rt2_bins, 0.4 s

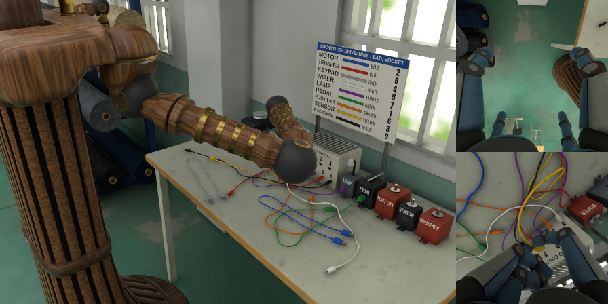R 695 -300 923, 44 -1 -90, 90 -2 44, 0, tips 0 33 125, 14 0 167, -1 -29 69, -14 0 167. L 399 650 1162, 0 0 -100, 67 -74 0, 195, tips 0 110 179, 110 0 179, 0 -110 179, -110 0 179. Base. Camera -351 -1149 1640, 57 69 -45, 77 -64 -2

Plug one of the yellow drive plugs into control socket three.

0 157 111 103 127 130 119 255 128 128 128 128 128 128 128 128 128 128 128 128 128 128 128 128 128 128 0 128 128 128 128 128 128 128 128 128 128 128 128 128 128 128
